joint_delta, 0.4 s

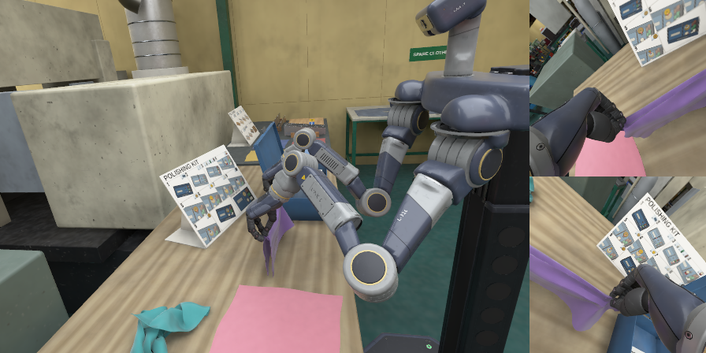R joints -44 40 43 103 -26 -93 -11, 529 -122 152, 0 0 -100, 100 1 0, 0, tips 14 38 125, 22 51 126, 2 49 126, -13 47 122, -28 49 109. L joints 34 56 -68 103 29 -91 48, 528 119 152, 0 -1 -100, -100 0 0, 0, tips 15 -42 122, 22 -47 124, 3 -50 127, -12 -47 121, -28 -49 109. Torso joints 596. Base. Camera 363 849 603, 18 -92 -35, -98 -17 -8

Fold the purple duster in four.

R464466512567500461507500t507541477i496476488m504487493r500501500l500500500 L524487477566495456527500t506469483i497520489m503514492r500499500l500500500 B500500500
